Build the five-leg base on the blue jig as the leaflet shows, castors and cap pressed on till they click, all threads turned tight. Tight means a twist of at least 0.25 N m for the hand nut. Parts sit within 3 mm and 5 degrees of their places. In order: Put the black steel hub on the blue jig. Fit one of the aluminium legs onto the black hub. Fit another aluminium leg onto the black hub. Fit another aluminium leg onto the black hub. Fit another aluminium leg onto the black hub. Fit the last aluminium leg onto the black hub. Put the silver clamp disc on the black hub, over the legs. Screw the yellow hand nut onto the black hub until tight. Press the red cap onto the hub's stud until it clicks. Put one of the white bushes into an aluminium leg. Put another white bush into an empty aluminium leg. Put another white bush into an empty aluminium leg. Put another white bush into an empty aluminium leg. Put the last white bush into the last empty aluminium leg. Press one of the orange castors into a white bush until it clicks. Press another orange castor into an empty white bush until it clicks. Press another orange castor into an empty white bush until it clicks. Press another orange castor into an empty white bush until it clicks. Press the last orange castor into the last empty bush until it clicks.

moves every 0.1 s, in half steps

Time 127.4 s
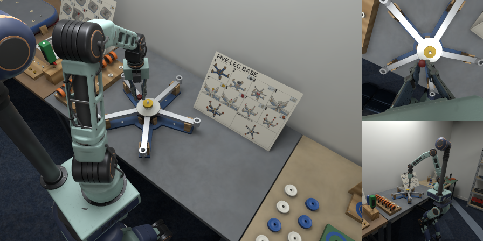C554 R465725450499600500599501514020e444603381

R560530530
R532538516
R508532504
R497518500
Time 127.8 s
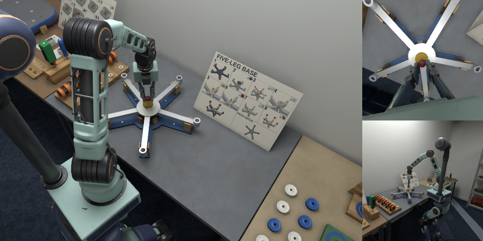C554 R471732453500600500599500514020e447606389

hold
hold
hold
R500502500
R500506503
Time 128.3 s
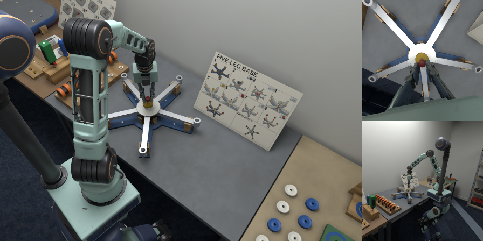C554 R471733453500600500599500514020e447607389

R498510504
R497512502
R498512501
R500512500
